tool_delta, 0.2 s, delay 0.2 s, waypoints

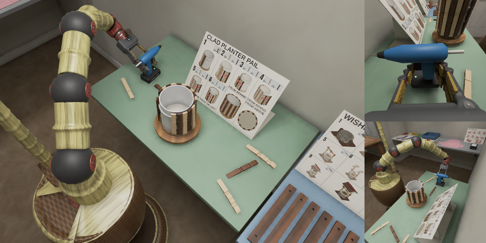R -162 917 942, 70 49 -52, -60 1 -80, 54. Base. Camera 1001, 0 83 55, 100 0 0

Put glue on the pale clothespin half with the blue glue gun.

R508502497500500500499 B500500500
